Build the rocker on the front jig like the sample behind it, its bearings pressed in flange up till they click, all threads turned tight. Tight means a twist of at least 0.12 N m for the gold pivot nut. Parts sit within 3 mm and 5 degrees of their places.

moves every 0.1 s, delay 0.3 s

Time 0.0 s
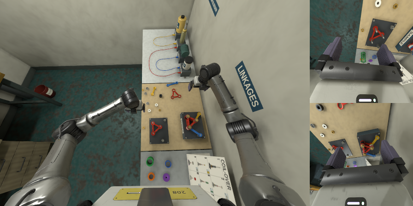C569 R570659335500600500600500501094e601628261 L467670300500600500600500501094e397630258

hold
B501500502
B502500509
B504500519
B506500529
B508500537
B510500545
B512499554
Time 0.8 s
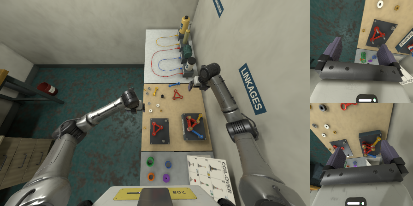C569 R571658339500600500600500502094e603627264 L468669303500600500600500502094e399629261

B514498561
B516498567
B518497572
B518496577
B519495580
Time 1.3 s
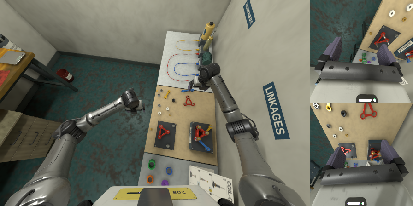C568 R570658343500600500600500504094e604628266 L468669305500600500600500504094e400629263

B519493583
B519491584
B518491584
B518490582
B517489580
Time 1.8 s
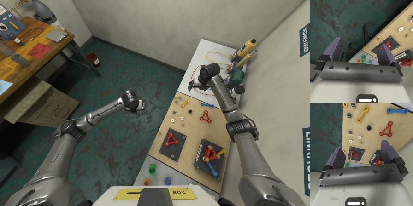C569 R567659341500600500600500503094e601628264 L465670305500600500600500503094e397630263

B515488578
B513488574
B512489568
B510490561
B508491555
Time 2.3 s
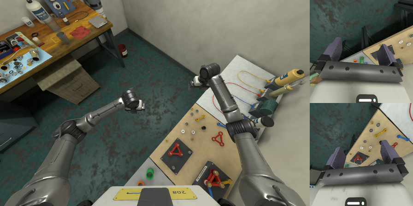C568 R573654343500600500600500502094e606624266 L470665308500600500600500502094e402626267

B506492547
B505493539
B504494530
B502496520
B501498510
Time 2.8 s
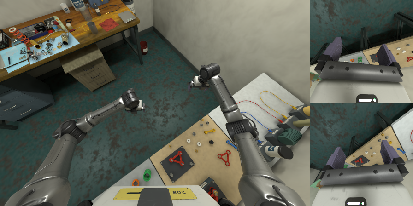C568 R566657334500600500600500502094e598626258 L463668299500600500600500502094e395628257

hold
hold
hold
hold
hold
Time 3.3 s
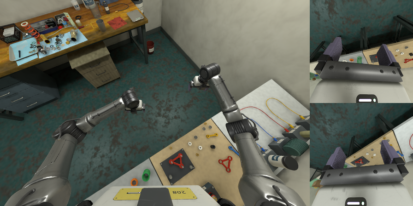C569 R571654339500600500600500502094e601624265 L468665304500600500600500501094e398626262

hold
R500505500e500505500 L500505500e500505500
R500512500e500512500 L500512500e500512500
R500516499e500517500 L500516499e500517500
R500513500e500514500 L500513500e500514500
R500506501 L500506500
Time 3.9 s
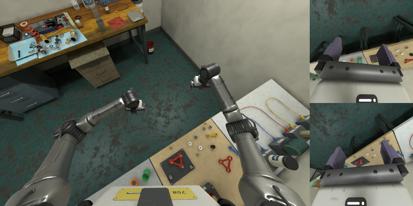C569 R571655339500600500600500502094e601624265 L468666304500600500600500502094e398626262

hold
R500500500
hold
hold
R506506492500505500460
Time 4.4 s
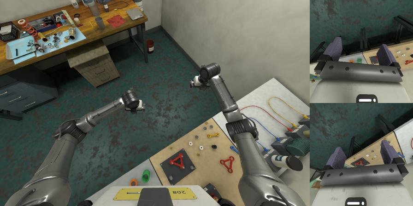C568 R571658339500600500600500501094e601628265 L468669305500600500600500501094e398630262

R513514483500510500460
R522525470500516500460
R527531463500520500460
R531535458500523500460
R532536458500524500460
R532536457500525500500
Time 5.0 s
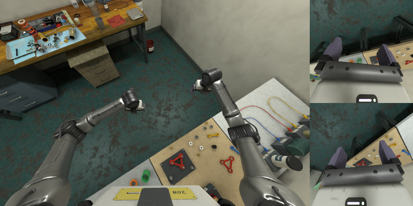C568 R576664333500600500599500488081e605631257 L468669305500600500600500501094e398630262

R532536457500525500500
R532535457500524500500
R532535458500524500500
R532535458500524500500
R532536457500524500500
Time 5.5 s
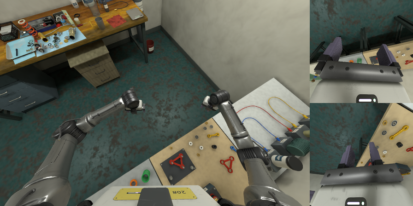C568 R592683310500600500585500447036e614638231 L468669304500600500600500501094e398630262

R532536457500524500500
R531536457500524500500
R530535459500523500500
R529534461500522500500
R524531468500518500500
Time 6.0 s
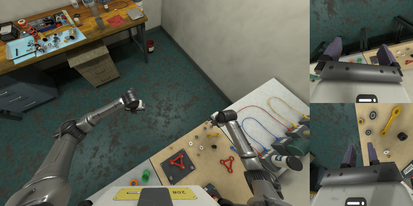C568 R610701288500600500553500415032e617640207 L468669304500600500600500501094e398630262

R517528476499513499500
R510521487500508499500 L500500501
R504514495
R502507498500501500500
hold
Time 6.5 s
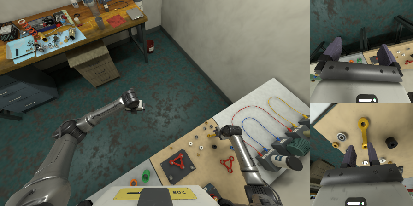C568 R623718269500600500520500402032e613642194 L468669304500600500600500501094e398630262

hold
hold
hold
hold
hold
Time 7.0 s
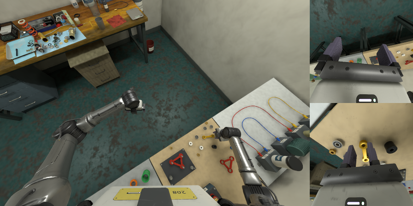C568 R624722268500600500517500401032e612643194 L468669305500600500600500501094e398630262

R488496498500501500500
R475493494500502500500
R465494491500503500500
R464497490500503500500
R473502494500502500500
R485506497
